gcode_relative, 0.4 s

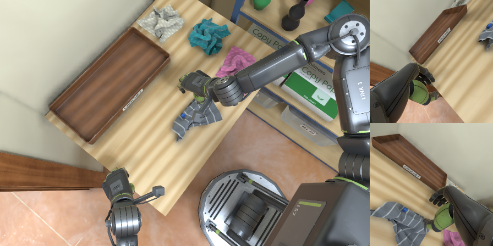R 531 -169 127, 1 -1 -100, 100 -9 1, 49, tips 15 15 124, 21 79 125, 4 79 125, -13 80 121, -27 82 109. L 530 184 89, -1 -1 -100, -93 37 0, 26, tips 15 -26 125, 21 -67 125, 4 -68 125, -12 -68 122, -28 -69 110. Base. Camera 375 95 933, 14 -21 -97, -81 -59 1

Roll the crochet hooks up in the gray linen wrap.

T1 G91 G1 X0.0 Y-7.6 Z-1.5 A0.4 B0.0 C0.0 S49.7
T2 G91 G1 X0.0 Y-7.3 Z1.4 A0.4 B0.0 C0.0 S25.8
M100 (base) 0.1 -2.3 0.0
